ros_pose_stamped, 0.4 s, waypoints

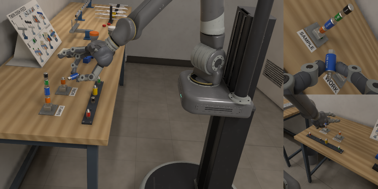R 605 113 1020, 71 10 -70, 61 -59 53, 16, tips 0 -21 176, 30 94 176, 0 18 178, -30 108 170. Base. Camera 367 1215 1541, -2 -88 -48, -100 -1 8
pose: {position: {x: 0.6045, y: 0.1135, z: 1.0196}, orientation: {x: 0.815, y: 0.431, z: 0.365, w: 0.131}}
gripper: {position: 0.0156}
thumb: {thumb_x: 0.0000, thumb_y: -0.0211, thumb_z: 0.1757}
index: {index_x: 0.0303, index_y: 0.0944, index_z: 0.1761}
middle: {middle_x: 0.0000, middle_y: 0.0179, middle_z: 0.1781}
ring: {ring_x: -0.0303, ring_y: 0.1079, ring_z: 0.1703}
base: {forward: 0.0000, left: 0.0000, turn_left: 0.000}

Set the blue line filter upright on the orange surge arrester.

pose: {position: {x: 0.6460, y: 0.0646, z: 1.0203}, orientation: {x: 0.724, y: 0.602, z: 0.290, w: 0.171}}
gripper: {position: 0.0007}
thumb: {thumb_x: 0.0000, thumb_y: -0.0148, thumb_z: 0.1730}
index: {index_x: 0.0303, index_y: 0.0951, index_z: 0.1760}
middle: {middle_x: 0.0000, middle_y: 0.0075, middle_z: 0.1743}
ring: {ring_x: -0.0303, ring_y: 0.1080, ring_z: 0.1702}
base: {forward: 0.0002, left: 0.0000, turn_left: 0.000}
